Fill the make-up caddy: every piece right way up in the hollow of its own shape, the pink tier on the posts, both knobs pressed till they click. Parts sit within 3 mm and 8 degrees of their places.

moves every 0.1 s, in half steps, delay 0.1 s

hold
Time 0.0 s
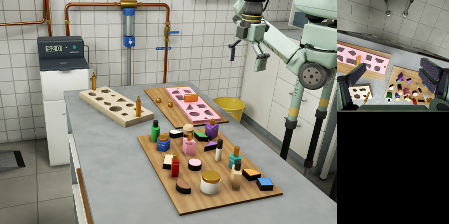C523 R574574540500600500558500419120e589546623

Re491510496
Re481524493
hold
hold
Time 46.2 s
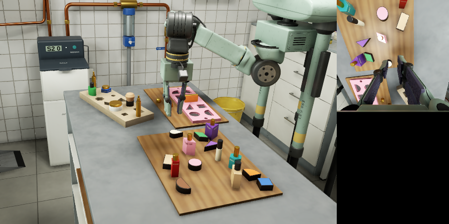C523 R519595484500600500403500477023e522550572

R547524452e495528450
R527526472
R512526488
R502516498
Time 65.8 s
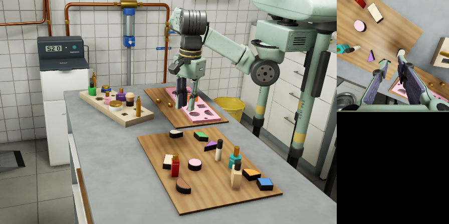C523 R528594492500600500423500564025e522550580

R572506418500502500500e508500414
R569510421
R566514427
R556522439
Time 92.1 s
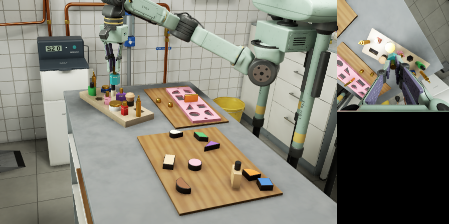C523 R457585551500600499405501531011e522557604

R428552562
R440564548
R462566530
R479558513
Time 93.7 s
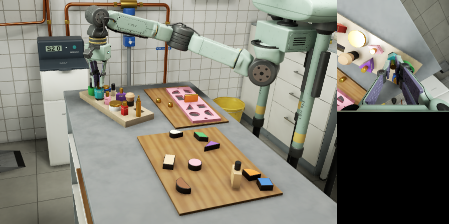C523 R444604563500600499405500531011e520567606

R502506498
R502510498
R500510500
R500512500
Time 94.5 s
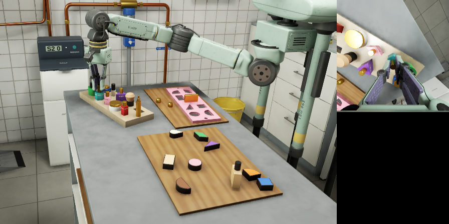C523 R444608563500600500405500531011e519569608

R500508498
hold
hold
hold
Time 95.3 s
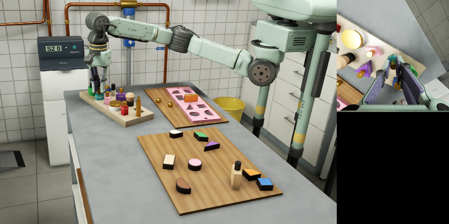C523 R444610563499600500405499531018e519570608

hold
hold
R500478500
R503456496
R518440479
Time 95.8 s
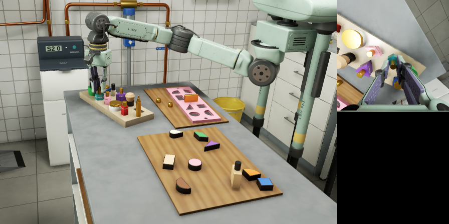C523 R444607563500600500405500531018e520567607

R538442460500500500507
R556454439
R568470427
R574482418500502498500e507474495
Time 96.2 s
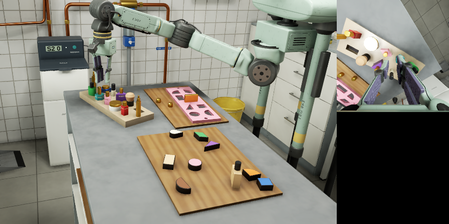C523 R453596553499600500405499531025e521562606

R574490418e509472494
R578494417
R578498419498502498500
R576500416
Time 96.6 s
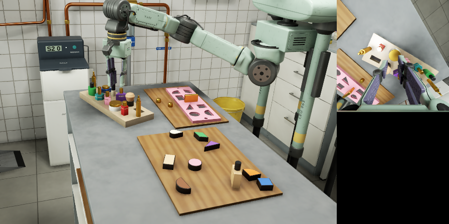C523 R469594536499600500405499532025e522558604

R576500416500504500500
R576500416
R576500418498502498500
R576500418498502498500
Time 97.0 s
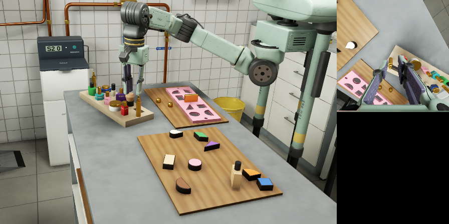C523 R485594519499600501406499534025e521555597

R576500416
R576500416500502500500e494496442
R576500418e493506438
R576500418498502498500e496504434
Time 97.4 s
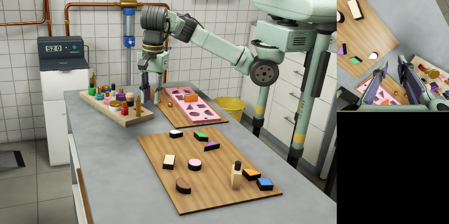C523 R501594501499600500407499536025e520554585

R574500418e502496433
R576500418500502500500e507492428
R576500418500502500500
R576500418
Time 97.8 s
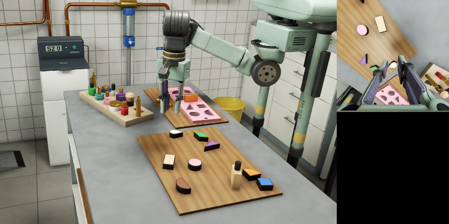C523 R517594484500600501407500537025e521553569

R576500416498502500500
R576500416
R576500418498504500500
R578504417
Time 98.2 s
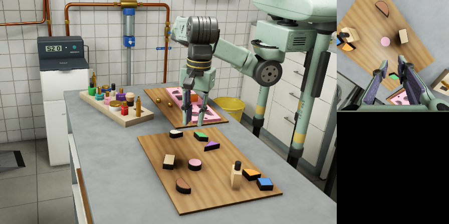C523 R533594466500600500408500538025e526552552

R574506420500502500500
R571510422
R569514425
R558522437498502502500
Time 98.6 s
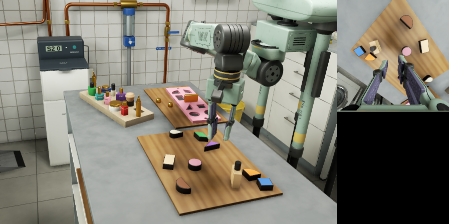C523 R549595449500600501408500540025e535553534

R545526451
R525526472
R510524488
R500514498
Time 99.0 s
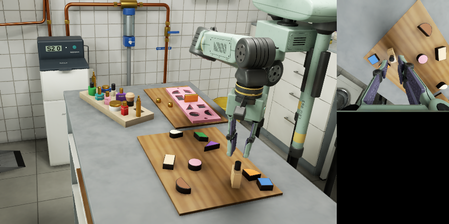C523 R557600440500600500408499540025e539555527

hold
R500500500
hold
R500504500
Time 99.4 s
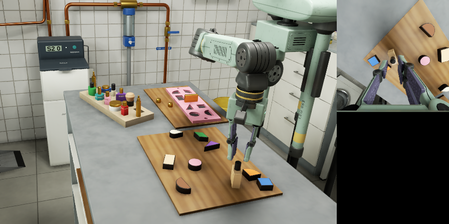C523 R557602440500600500408500540025e539556528

R500520500
R500536502
R500540502
R500530500
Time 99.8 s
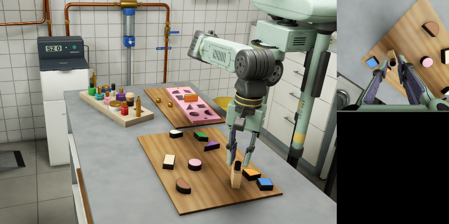C523 R557608440500600500409500540025e537558528

R502516498
R500506500
hold
R500500500500500498481
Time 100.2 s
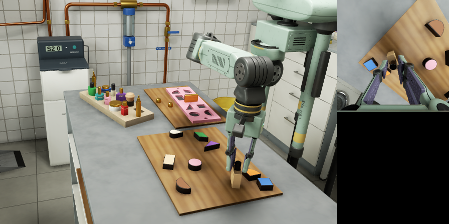C523 R557610440500600500408500540025e537559528

hold
R500500500500500500500
hold
hold
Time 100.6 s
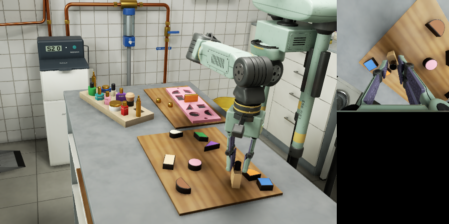C523 R557610440500600500408500540022e537559528

hold
hold
hold
hold
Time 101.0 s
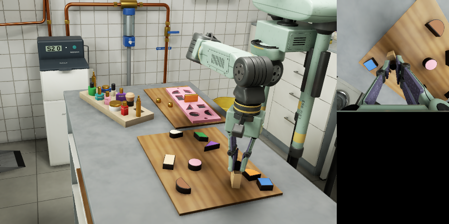C523 R557610440500600500408500540014e537559528

hold
hold
hold
R500478500
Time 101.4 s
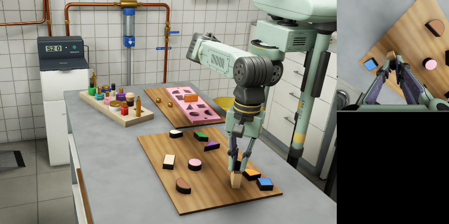C523 R557610440500600500408500540013e537559528

R497454504
R492430513
R481420527500498500500
R465422546500494500500
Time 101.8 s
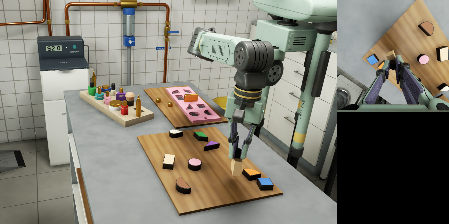C523 R555597443500600500408500540013e538553530

R452432564500490500500
R443450579502484500500
R438466586502480500500
R435482590502478498500
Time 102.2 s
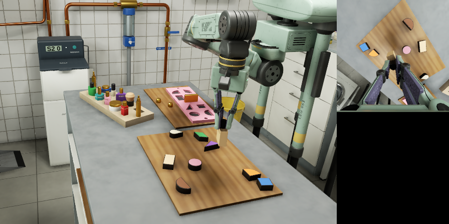C523 R544586458499600499405500530013e531548545

R432490591502478498500
R435496590502478500500
R432498593502476500500
R432500593502476498500
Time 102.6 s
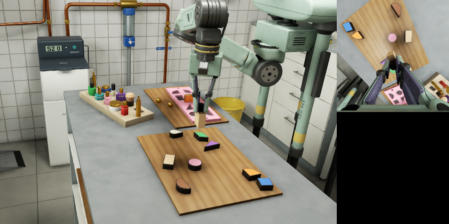C523 R530584478499600499401500514013e524549564

R432500593502476498500
R432500591500478500500
R435500590500478500500e486526579
R432502591502478500500
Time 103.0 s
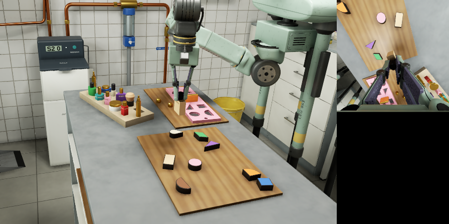C523 R516584497500600499400500497013e520553583

R435502590502478500500
R435500590502478500500e512496577
R434500592502478500500e517492574
R435498590500478500500e514500566
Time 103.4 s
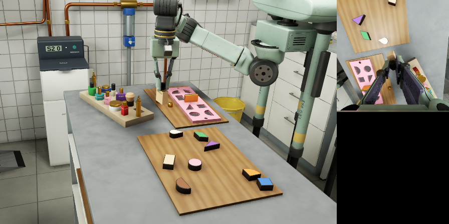C523 R502584516500600500402500481013e522555599

R432502591500478500500e520494567
R433510589500480500500e521496563
R440520583502482500500
R452548564
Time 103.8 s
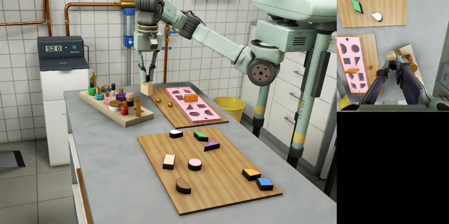C523 R488586535500600500406500466013e525556612

R470572541502496500500e505528538
R487572518e509510528
R497558506e507506520
R500540500
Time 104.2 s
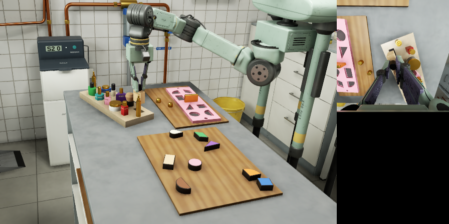C523 R484600541500600501407500464013e526560617

R500526500
R500512500
R500506500
hold
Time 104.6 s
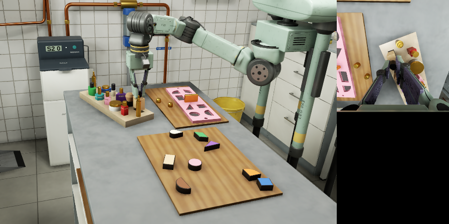C523 R484604541500600501406500465013e526561618

R500502500
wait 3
R500502500
R500506500
R500508500
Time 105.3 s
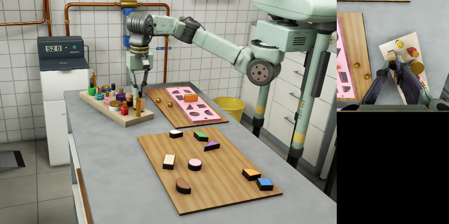C523 R484604541500600501406500465013e526562618

R500510500
R500510500
R500510500
R500510500
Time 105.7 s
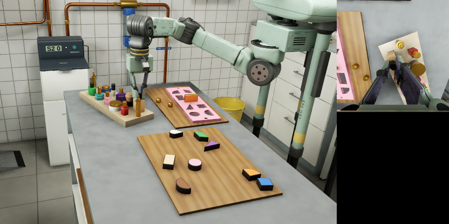C523 R484607541500600501406500465013e526563619

R500510500
R500510500
R500510500
R500510500
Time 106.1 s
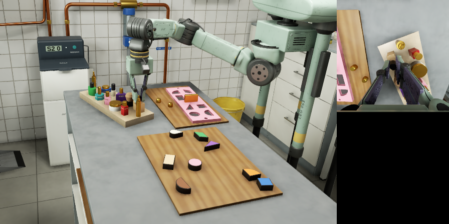C523 R484609541500600501406500465013e525564619

R500508500
R500506500
hold
hold
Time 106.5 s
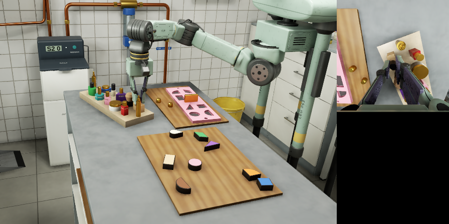C523 R484610541500600500406500465013e525564619

R500500500
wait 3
R500500500500500500510
R500500500500500500507
hold
hold
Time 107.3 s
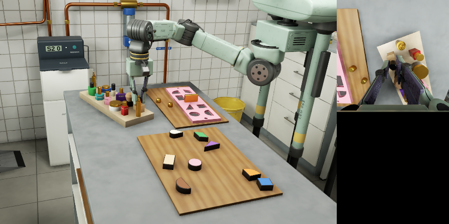C523 R484610541500600500406500465021e525564619

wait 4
R498500500
hold
hold
hold
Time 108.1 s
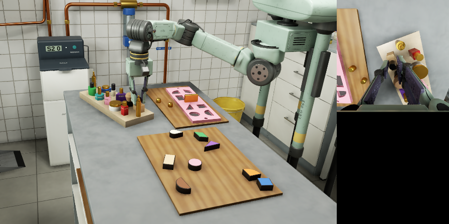C523 R484610541500600500406500465021e525564619

R502480500
R504458499
R512436488500502500500
R523428474500506500500
